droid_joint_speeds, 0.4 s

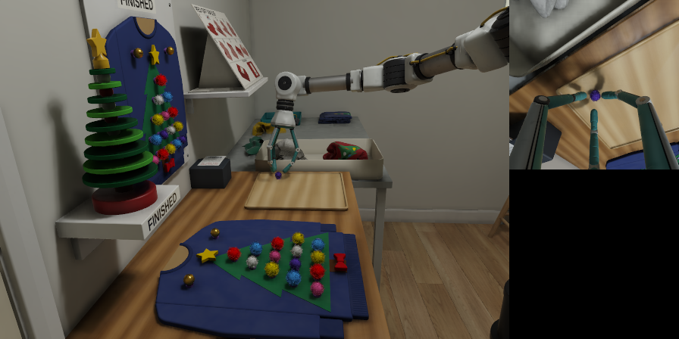R joints 56 60 -51 55 -94 81 48, 608 -492 863, 13 22 -97, -51 85 13, 35, tips 0 -24 200, 21 12 200, -21 12 199. Torso joints 386. Base. Camera 466 717 1281, 17 -93 -32, -98 -16 -6

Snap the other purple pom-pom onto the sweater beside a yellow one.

[-0.06, -0.01, 0.00, -0.01, 0.01, -0.06, -0.02, 0.87, 0.000, 0.014, 0.001, -0.012, -0.006, 0.000, 0.015, -0.008, 0.000, 0.000, 0.000, 0.000, 0.000]
